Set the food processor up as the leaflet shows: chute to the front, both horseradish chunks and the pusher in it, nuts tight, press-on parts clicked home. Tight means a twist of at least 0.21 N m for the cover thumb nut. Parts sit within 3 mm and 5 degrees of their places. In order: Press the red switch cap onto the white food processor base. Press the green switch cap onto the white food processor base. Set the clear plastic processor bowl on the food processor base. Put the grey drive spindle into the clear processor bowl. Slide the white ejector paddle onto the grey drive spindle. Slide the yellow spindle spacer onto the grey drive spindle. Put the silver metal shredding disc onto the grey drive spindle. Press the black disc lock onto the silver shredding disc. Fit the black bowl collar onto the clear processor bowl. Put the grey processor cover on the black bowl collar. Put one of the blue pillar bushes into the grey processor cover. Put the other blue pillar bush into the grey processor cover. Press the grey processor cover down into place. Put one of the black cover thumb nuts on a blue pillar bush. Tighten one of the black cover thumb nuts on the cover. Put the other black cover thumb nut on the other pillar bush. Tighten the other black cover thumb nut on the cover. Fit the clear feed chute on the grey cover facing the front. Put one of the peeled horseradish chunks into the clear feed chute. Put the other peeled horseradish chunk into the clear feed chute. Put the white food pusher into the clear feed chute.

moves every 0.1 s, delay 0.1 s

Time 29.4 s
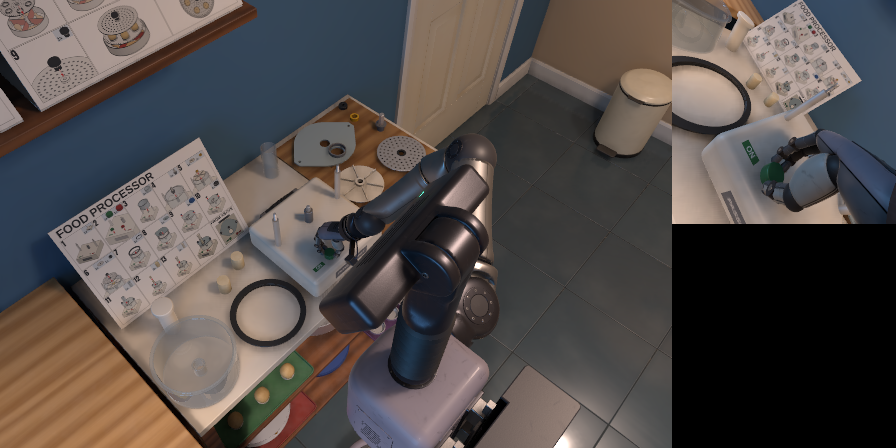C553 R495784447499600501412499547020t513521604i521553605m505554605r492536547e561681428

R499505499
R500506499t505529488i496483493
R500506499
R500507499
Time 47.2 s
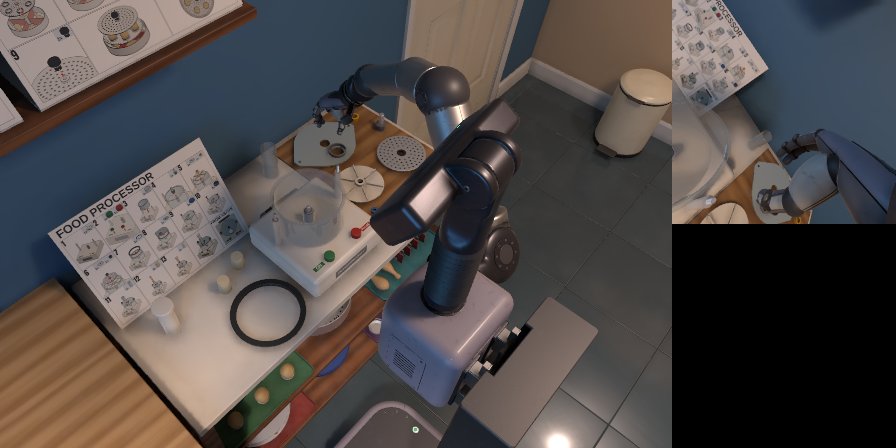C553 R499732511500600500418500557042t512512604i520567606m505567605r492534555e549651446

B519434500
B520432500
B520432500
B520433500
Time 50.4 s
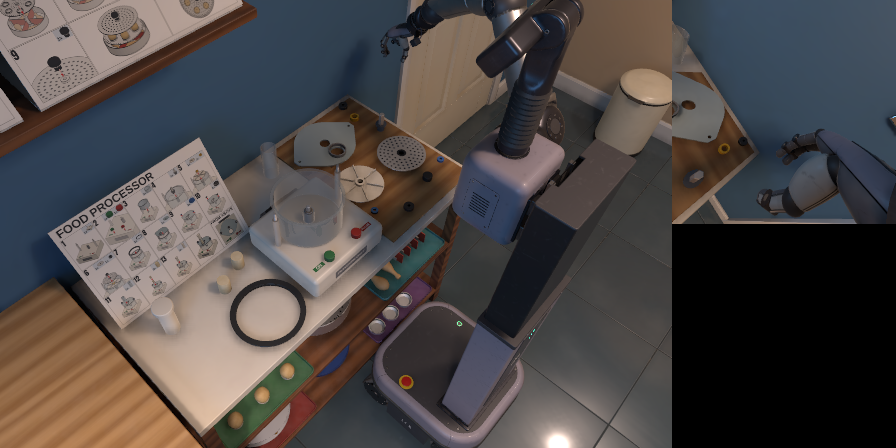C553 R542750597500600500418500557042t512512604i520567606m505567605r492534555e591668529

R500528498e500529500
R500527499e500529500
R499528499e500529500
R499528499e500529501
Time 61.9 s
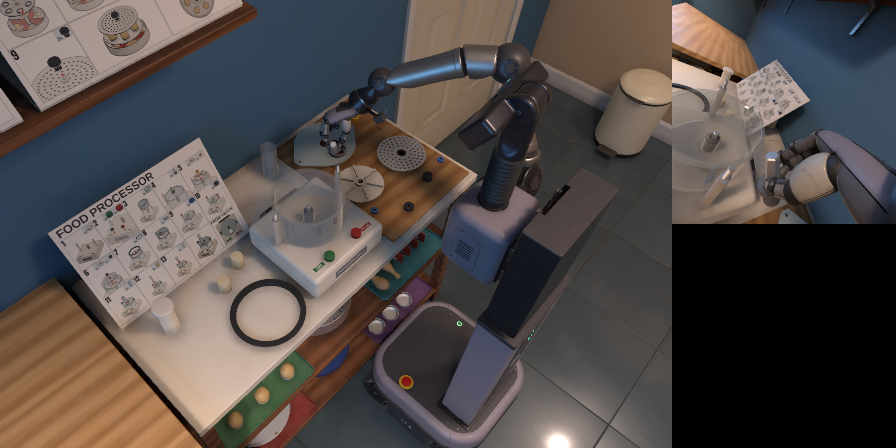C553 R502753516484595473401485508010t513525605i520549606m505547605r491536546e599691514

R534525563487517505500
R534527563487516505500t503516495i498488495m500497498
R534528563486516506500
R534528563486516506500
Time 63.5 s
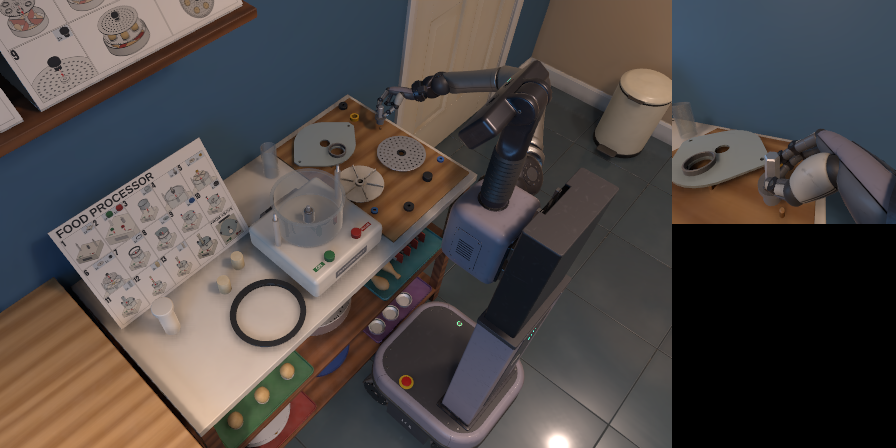C553 R536793586438563453434491575010t513525605i520548606m505547605r491536546e629736546

hold
hold
hold
hold
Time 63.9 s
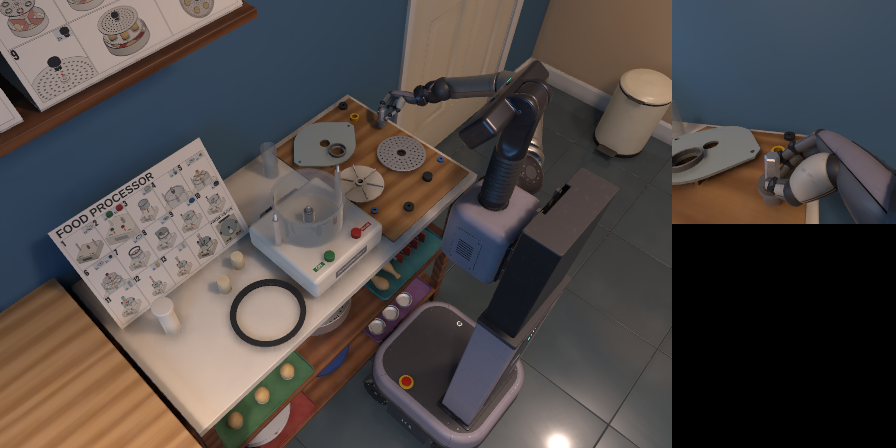C553 R537796588437562453436493577010t513525605i520548606m505547605r491536546e629738547

hold
Rt502516495m500497499
hold
hold
hold
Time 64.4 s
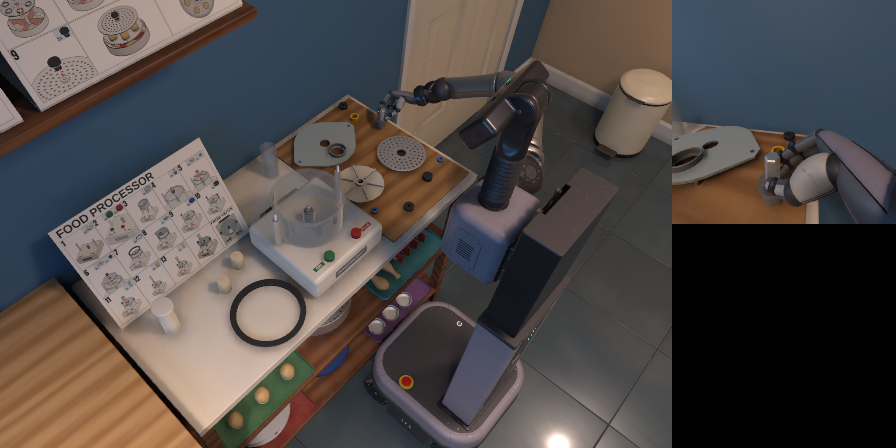C553 R537796588437562453436493577009t512526605i520548606m505547605r491536546e629738547

hold
R499498498
hold
hold
R499499499
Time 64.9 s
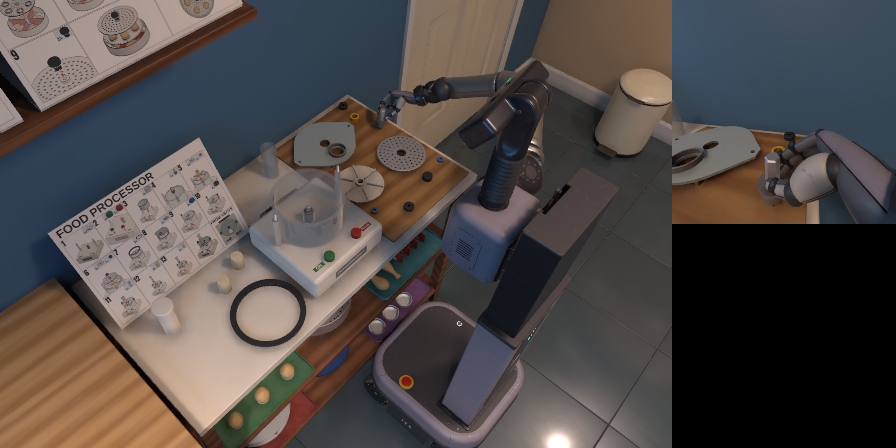C553 R537796587437562453436493577009t512526605i520548606m505547605r491536546e629738547

hold
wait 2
R499499498501500499500
R499500497504500497500
R499501497505500496500
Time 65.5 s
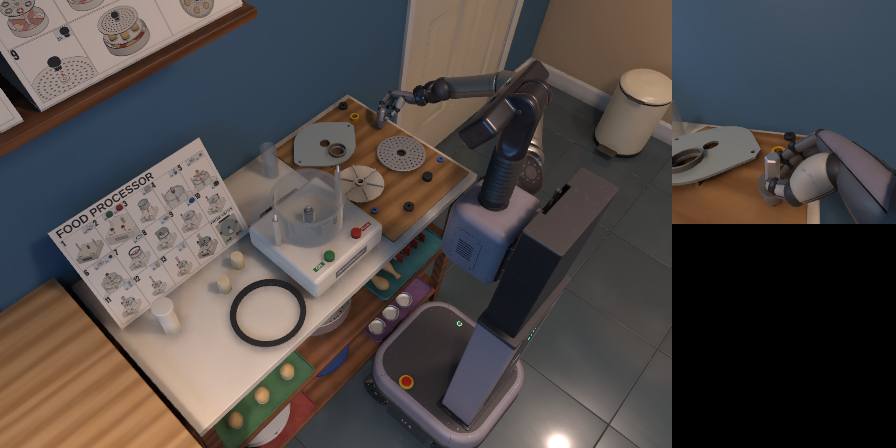C553 R537796587437563454436492577009t512526605i520548606m505547605r491536546e629737546

R499503497
R499503499t504516495i498488495
R499504499
R500504499
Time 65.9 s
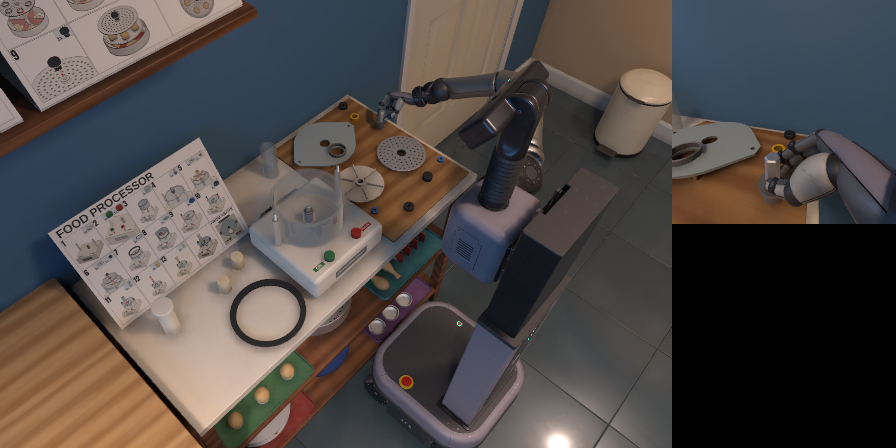C553 R536797587439566456436491576009t512526605i520548606m505547605r491536546e629737546

R500505499
R500505499
R500506499
R500506499
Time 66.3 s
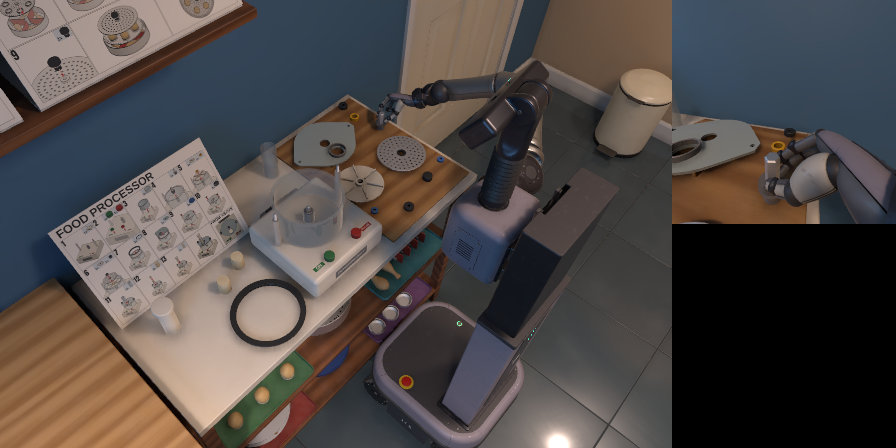C553 R536799587439566456436491576009t512526605i520548606m505547605r491536546e628738547

R500506499
R500505499
R500499499
hold
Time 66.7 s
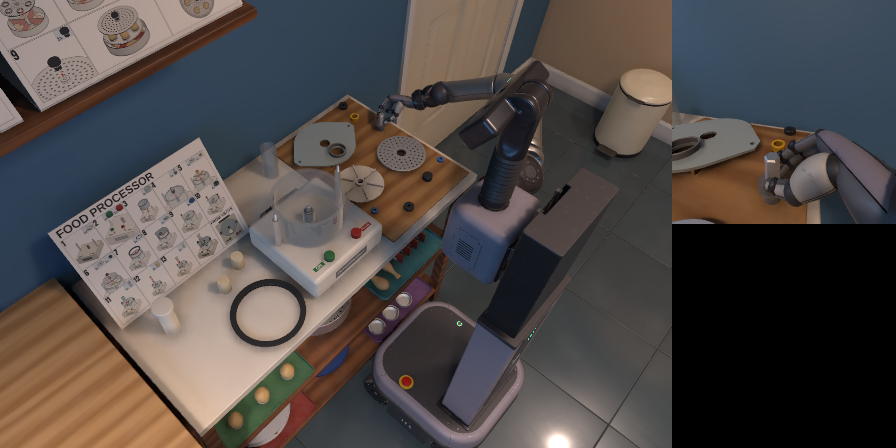C553 R536800587439566456436491576009t512526605i520548606m506547605r491536546e628739547

hold
hold
Rt505516495
hold
hold
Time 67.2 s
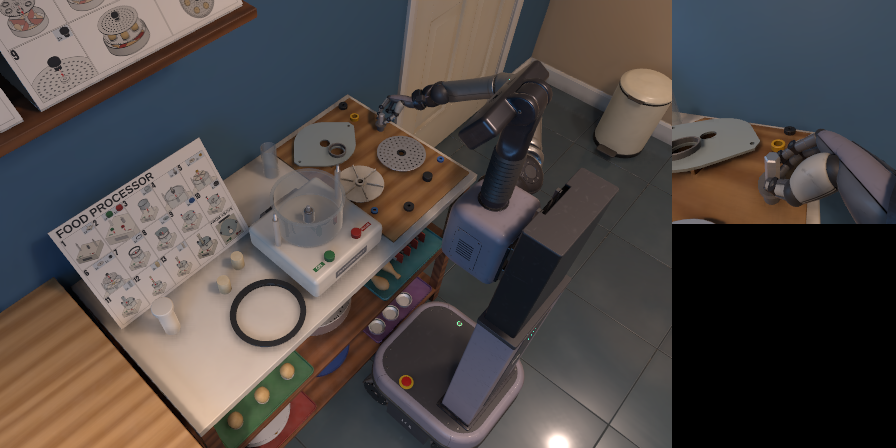C553 R536800587439566456436491576009t512526605i520548606m506547605r491536546e628739547

Rt502508498i499494498m500498499
R500498499t499500500i500501500m500501500
Rt500498500i500502500m500502500
Rt500497500i500503500m500503500
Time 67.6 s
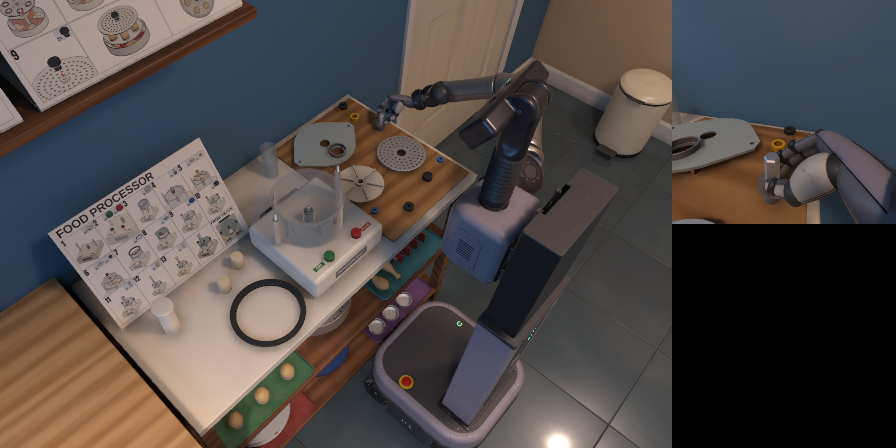C553 R536800587439566456436491576012t512524605i520550606m506548605r491536546e628739547

Rt500496500i500503500m500504500
Rt500493500i500510500m500510500r500499503
Rt501488499i499515499m500516500r500499504
Rt501492499m500514500r500499504
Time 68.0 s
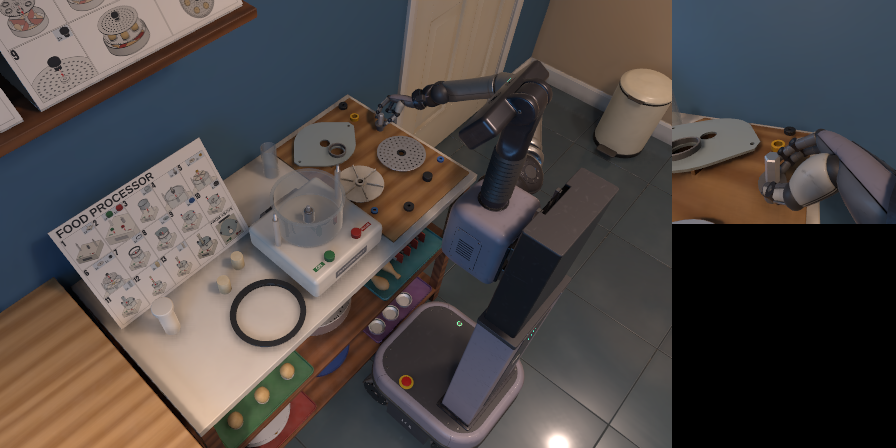C553 R536799587439566456436491576035t512515605i520562606m506561605r491535550e628739547

R500491499r501499505
R500477499t500499500r501499504
R498470498503501496500r500499504
R498471498506503489500r500500502
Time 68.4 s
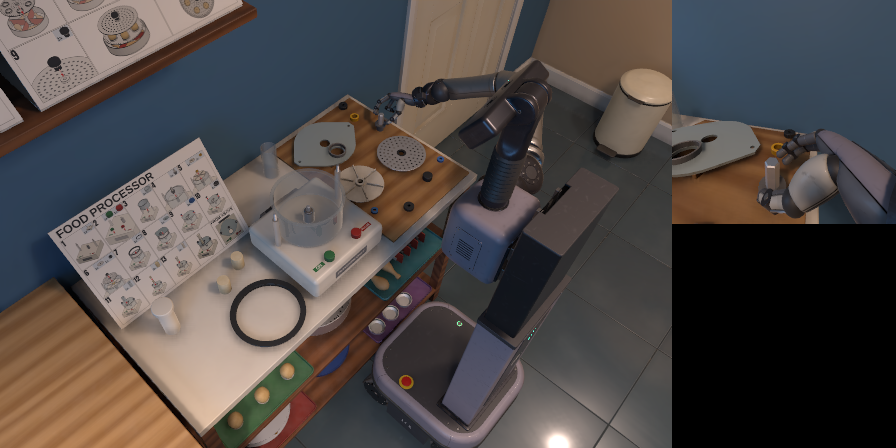C553 R536795587439567457436491576042t513512604i519567605m506567605r492534554e629735546

R498477497509504484500
R498480498511505480500
R498482498512506479500
R498482498512506478500
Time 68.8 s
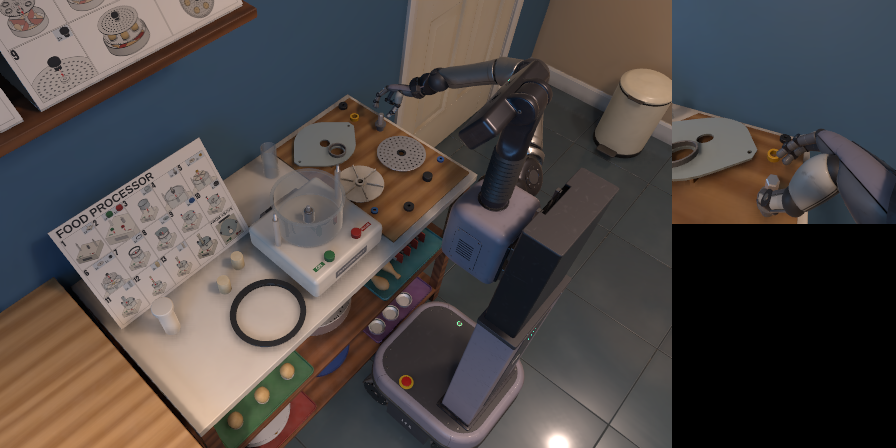C553 R536788586453583469439495579042t513512604i519567605m506567605r492534555e622720542

R498482497512506478500
R498483496512506478500
R497487496512506478500
R496494495512506479500
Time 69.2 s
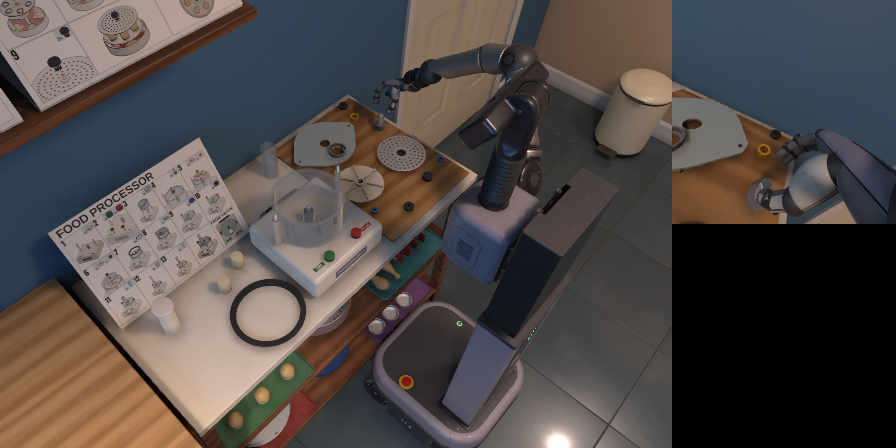C553 R536784586473595483444499583042t513512604i519567605m506567605r492534555e606704531

R496501495512506479500
R497507496512506479500
R497509497510505481500
R497508497508504485500
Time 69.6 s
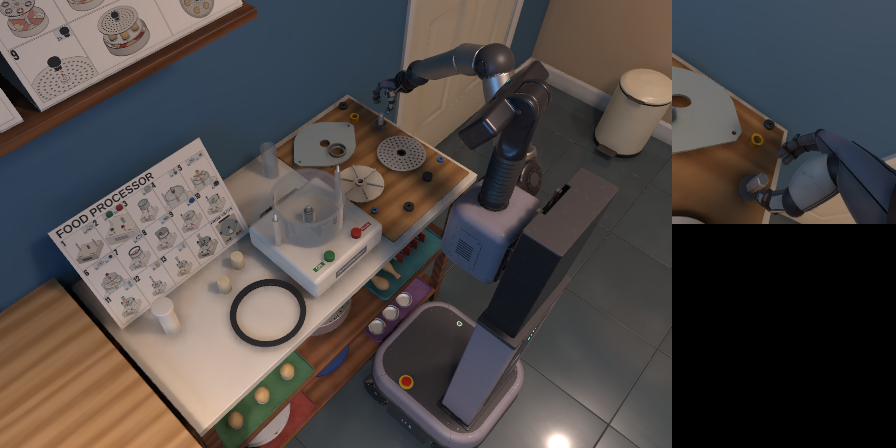C553 R536786586493600496449500586042t513512604i519567605m506567605r492534555e587698519

R498505498506502490500
hold
hold
hold
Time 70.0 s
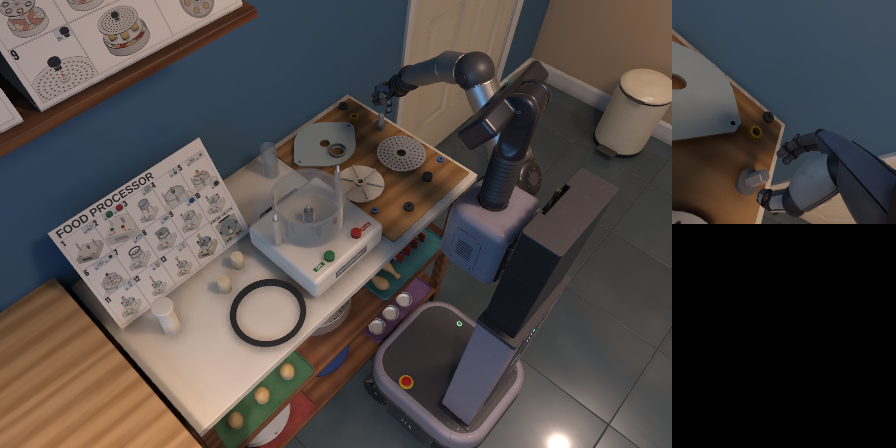C553 R535787585500600500450500586042t513512604i519567605m506567605r492534555e579699515

hold
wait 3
Re502500502
Re506499504
Re509499506
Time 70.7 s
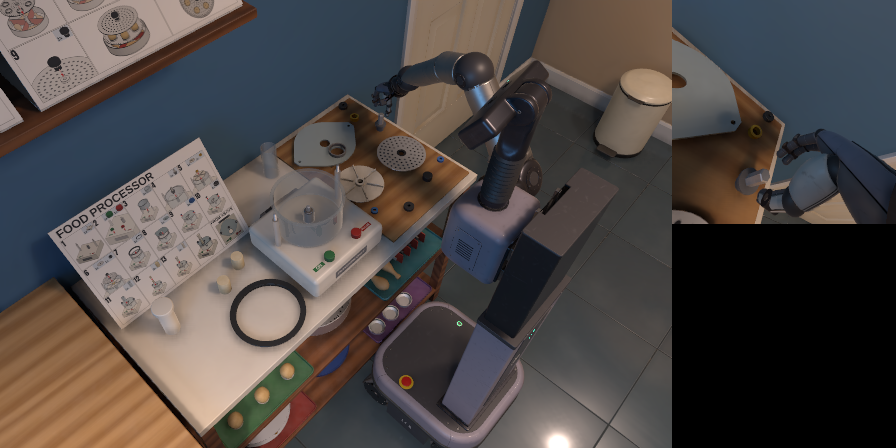C553 R535788585500600500450500586042t513512604i519567605m506567605r492534555e579699515

Re511499507
Re512499508
Re512499508
Re512500508
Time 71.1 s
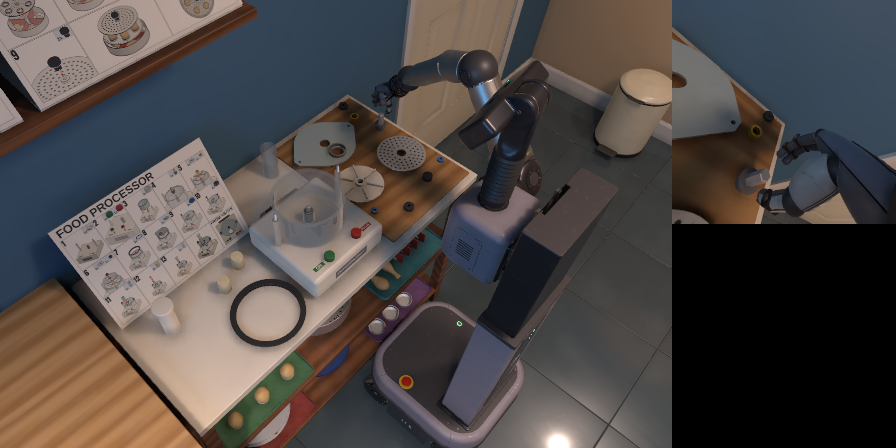C553 R535788585500600500450500586042t513512604i519567605m506567605r492534555e583699517

Re513500508
Re514501509
R500500499500501500500t500504500i500496500m500496500e513501509
R500509500500503500500t500505500m500495500e501505507
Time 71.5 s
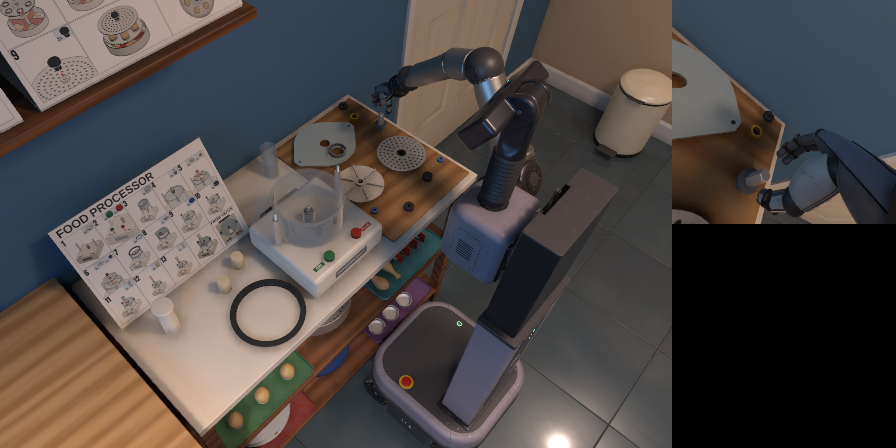C553 R535788585500600500450500587041t513513604i519566605m506566605r492534555e587699520

R499518500500505500500t500505500i500495500m500495500
R499526500t500504500i500496500m500495500
R499527499500503500500t500504500i500496500m500495500
R500525499t500504500i501496500m500495500
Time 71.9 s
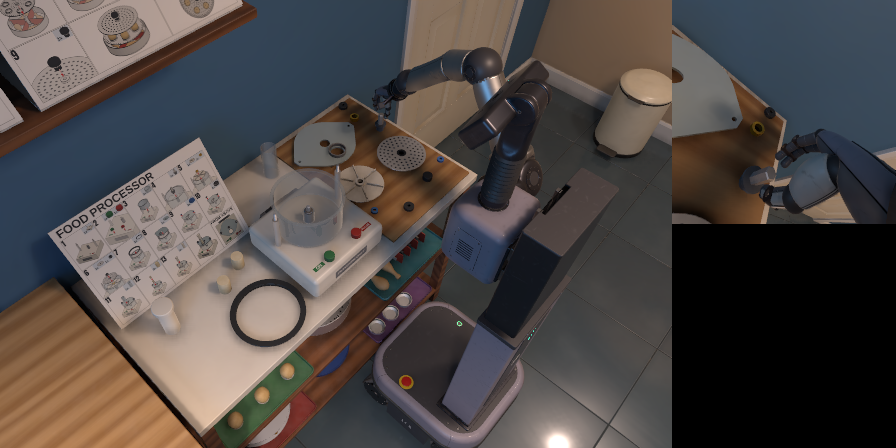C553 R535794586500600500454500589029t513518604i519560605m506559605r492534555e582702521

R500522499t500504500i501496500m500495500
Rt500504500i500496500m500495500
R500507499t500504500i500496500m500495500
Rt500504500i500496500m500495500
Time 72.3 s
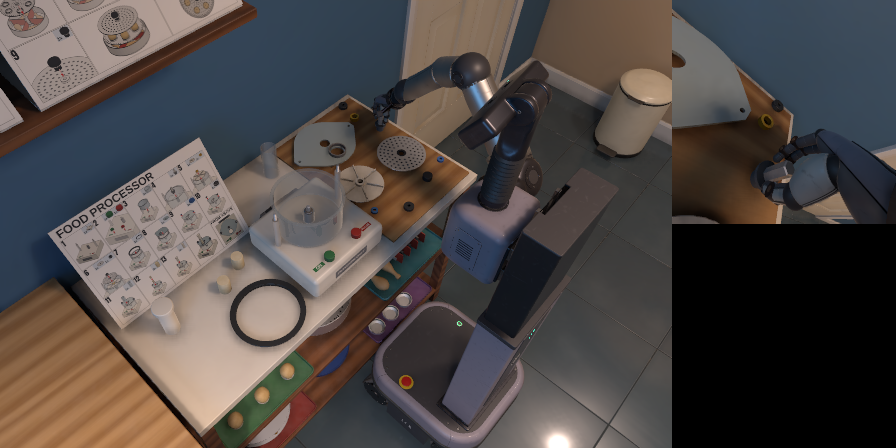C553 R535800586500600500454500589020t513522604i520556605m506554605r492534555e578705522

Rt500504500i500496500m500495500
Rt500504500i500495500m500495500
Rt499500500i500495500m500499500
Rt500499500i500495500
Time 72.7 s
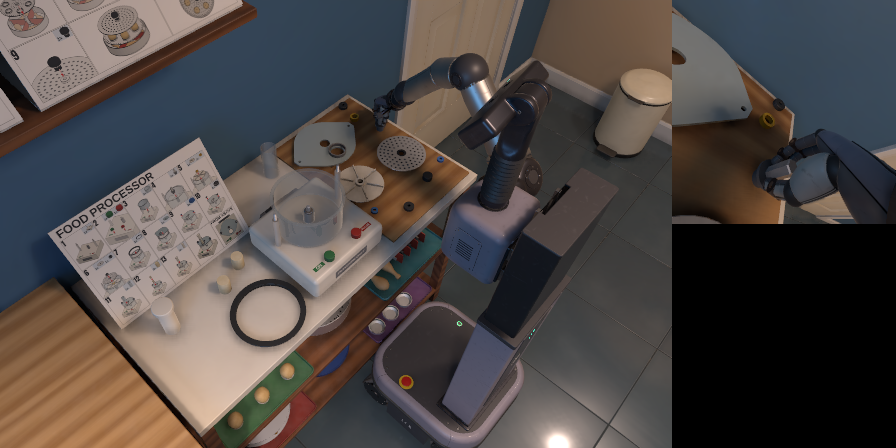C553 R535800586500600500454500589012t513525605i520551605m506550606r492534555e578705522

Rt500504499i500499500m499497499
Rt501510498i499498499m499495498r500500499
R500498499t501513496i499497498m499494497r500500497
R500489499i499496498
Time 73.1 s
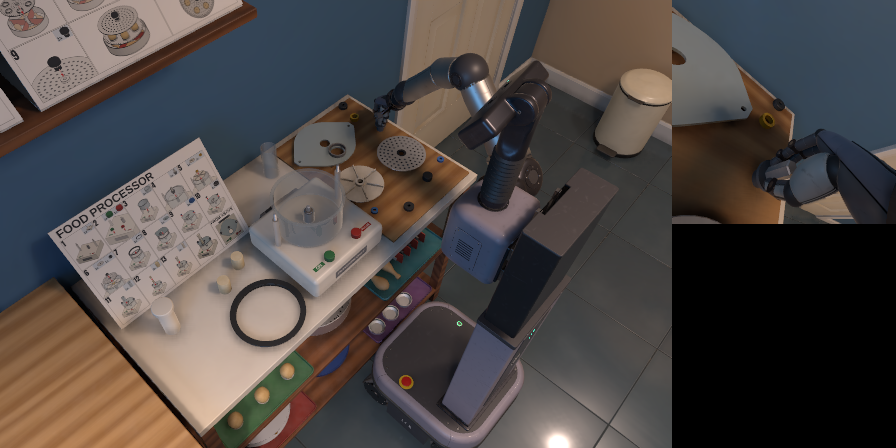C553 R535800586500600500454500589011t513526605i520550606m505549605r492534555e578705522

R498477498500499500500t500511497i499495498m500494498
R493464493500495500500i499494498r500500498
R486455485500490500500r500500498
R476451474500485500500
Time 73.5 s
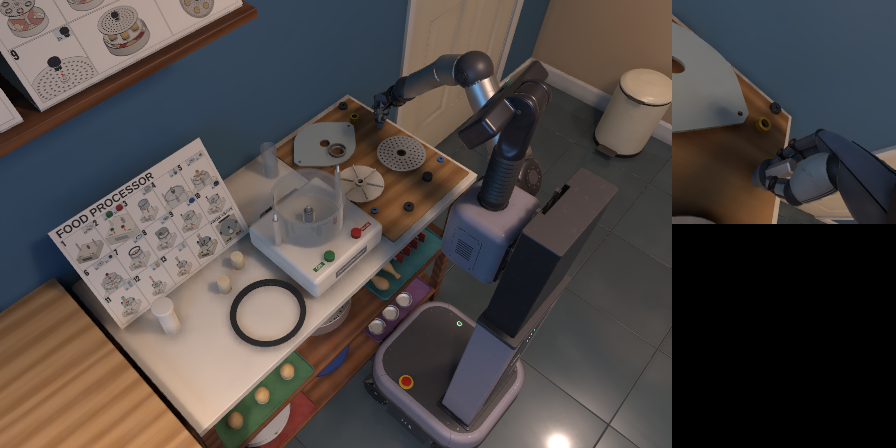C553 R534792584500600500451500587009t513527604i520550605m505548606r492534551e584701521

R468451464500482500500t500511497r500500498
R462454456500480500500i498494498r500500498
R459456451500480500500t500512496i498493498m500494497r500501498e520489494
R459459448500479500500r500501498e517492496
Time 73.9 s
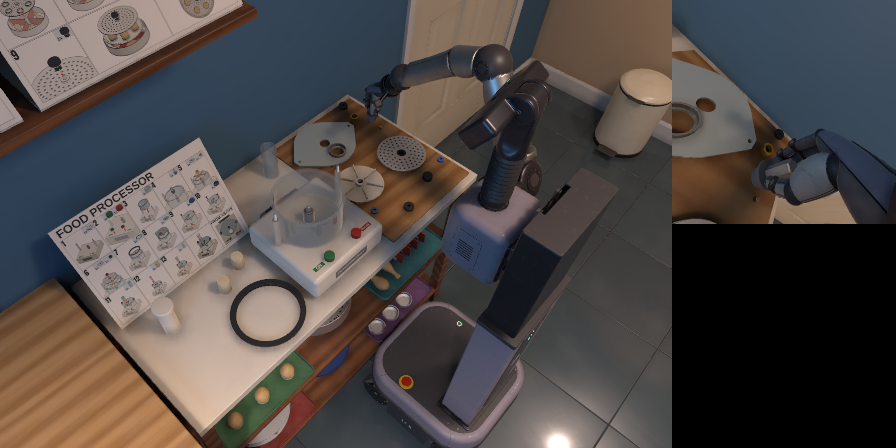C553 R525779574500600500436500577009t513527604i520550605m505548606r492534549e592695518

R460461446500479500500t501514496i499492498m500493497e512494497
R461464443500479500500i499492497r500501499e507495496
R462465441500479500500
R463467439500479500500
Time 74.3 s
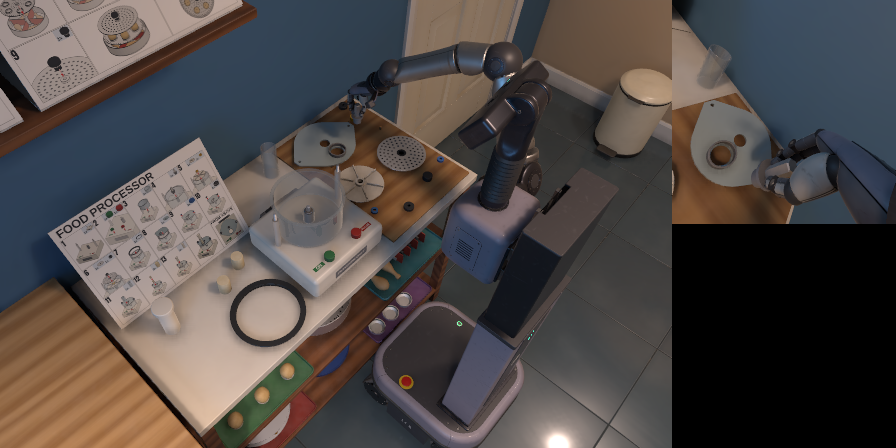C553 R512767557500600500421500561009t513527605i520550605m506548606r492535547e595694516

R464469438500479500500
R465471437500479500500
R467473435499479501500
R468474434499479501500
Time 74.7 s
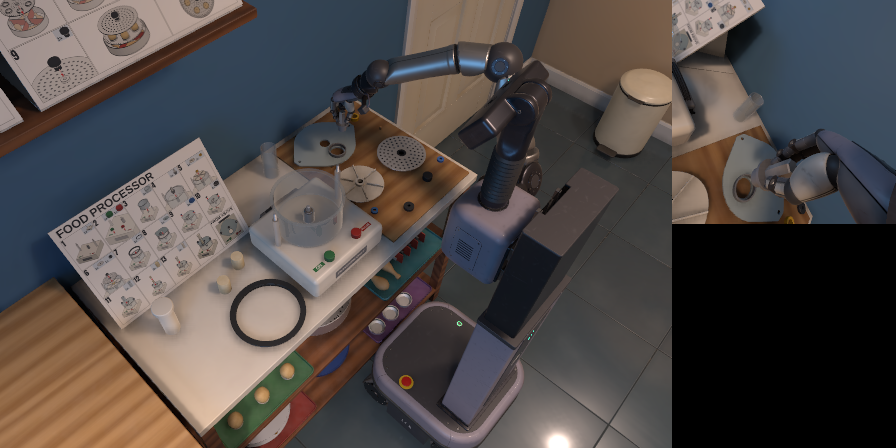C553 R500756535500600500408500539009t513527605i520549605m506548606r492536547e593693514

R470476433499479500500
R471479431500479500500e483503493
R473482429500479500500
R475487428500479500500
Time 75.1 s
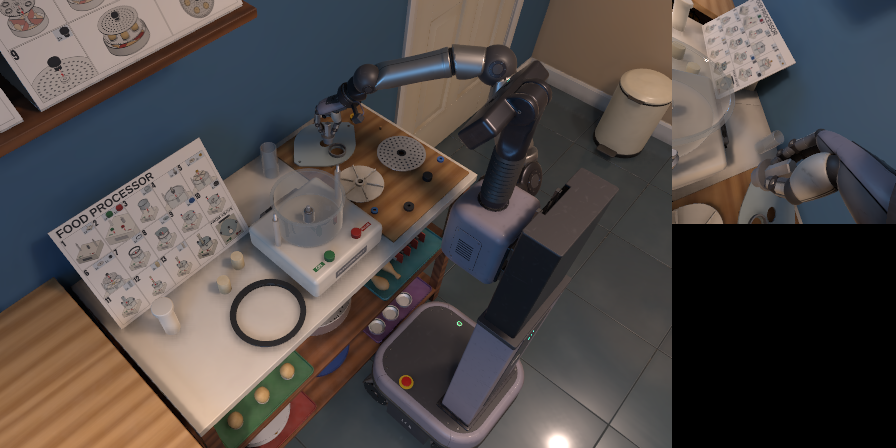C553 R492750516500600500402500519009t513527605i520549605m506548606r492536547e588693511

R477492427499479500500
R479501427499479500500
R482511429499479500500
R486527437500480501500
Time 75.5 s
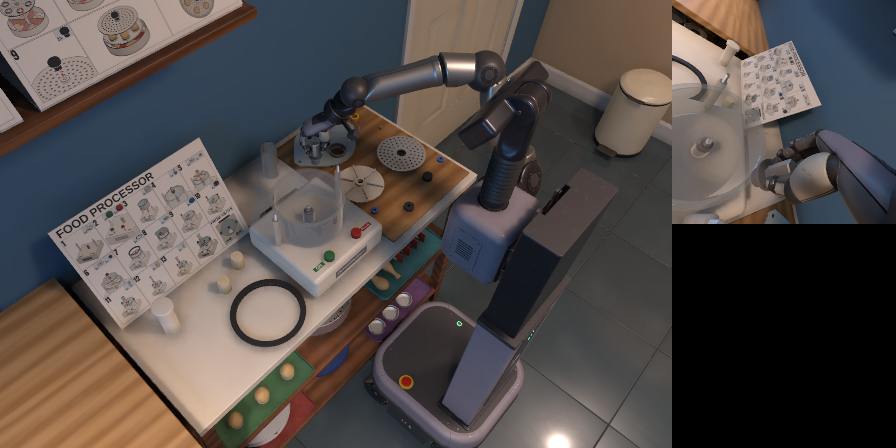C553 R485748494501600500400501497009t513527605i520549605m506548606r492536547e580694507

R490540449500481501500
R495543466500484501500
R497538481499487500500
R500525491
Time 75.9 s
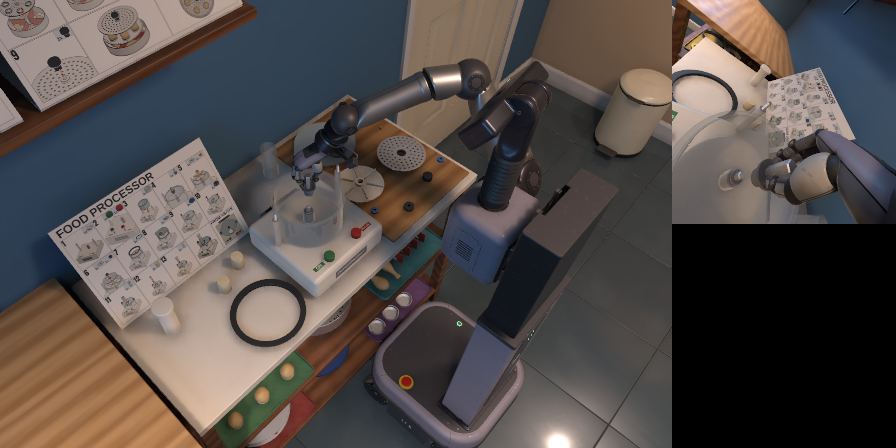C553 R482761478500600500403500475009t513527605i520549605m506548606r492536547e573698506

R500513496
hold
hold
hold
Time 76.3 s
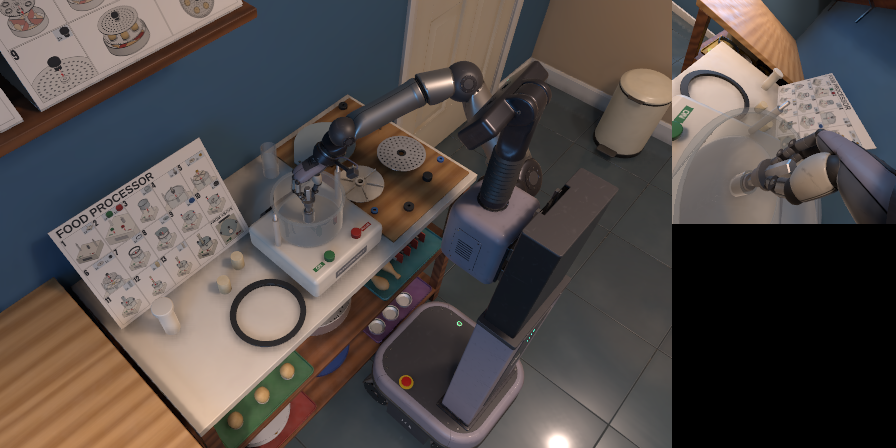C553 R482764477500600500404500472009t513527605i520549605m506548606r492536547e572700507

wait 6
R501500500
hold
hold
hold
R500500500501497501500
R500501500501493501500
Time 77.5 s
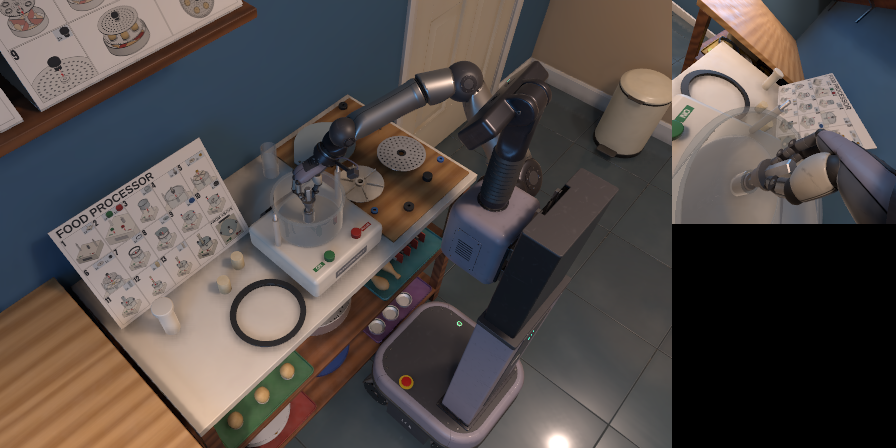C553 R482765477500600500404500471009t513527605i520549605m506548606r492536547e572700507

R500501501502490501500
R500502501502489500500
R499501501502490500500
R499501500501492500500
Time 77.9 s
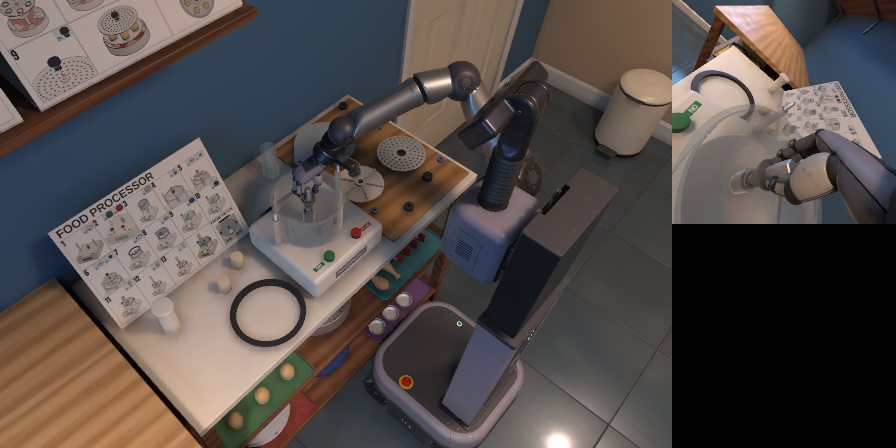C553 R482765478500600502408500461009t513527605i520549605m506548606r492536547e571703511

hold
hold
hold
R501499499
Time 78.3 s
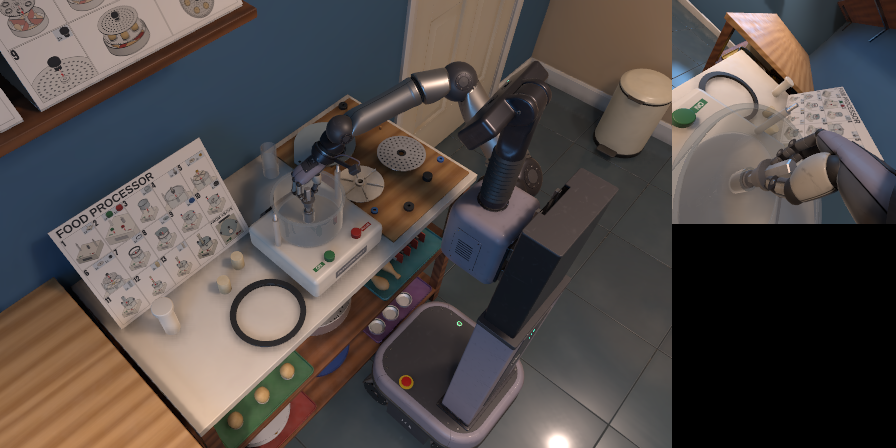C553 R482765478499600502410500457009t513527605i520549605m506548606r492536547e570704512

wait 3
R500500499500499500500
R500502499
R500504498
R500504499
